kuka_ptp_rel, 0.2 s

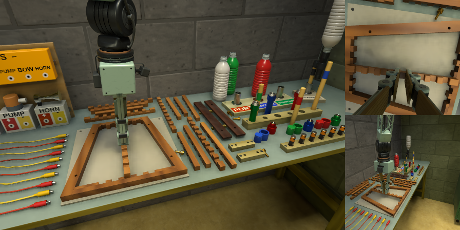R joints 29 54 106 9 22 -127, 695 -342 56, 0 7 -100, -100 1 0, 14. Torso joints 221. Base. Camera 152 -356 429, 84 -23 -50, -27 -96 -2

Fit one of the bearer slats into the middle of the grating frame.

PTP_REL {A1 0.12, A2 0.06, A3 -0.03, A4 0.00, A5 -0.02, A6 -0.13}
GRIP(0.0)
